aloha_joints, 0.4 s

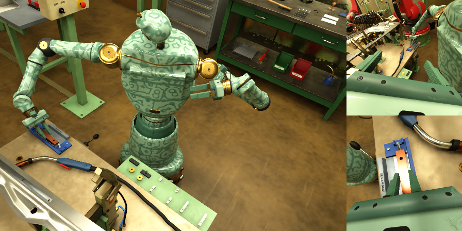R joints 67 96 -99 83 -41 58 -130, 359 -538 719, 31 53 -79, 86 -51 0, 24. L joints 48 66 3 135 -68 74 -69, 363 166 1129, 10 -95 -29, -91 3 -41, 110. Torso joints 207. Base. Camera 1219 66 1824, -71 3 -70, -7 99 11
[0.841, 1.157, 0.047, 2.359, -1.179, 1.294, -1.197, 1.00, 1.170, 1.674, -1.723, 1.447, -0.716, 1.011, -2.267, 0.21, 0.207, 0.000, 0.000, 0.000]

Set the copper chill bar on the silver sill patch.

[0.845, 1.157, 0.043, 2.358, -1.180, 1.293, -1.196, 1.00, 1.163, 1.658, -1.734, 1.428, -0.693, 1.005, -2.288, 0.00, 0.207, 0.000, 0.000, 0.000]
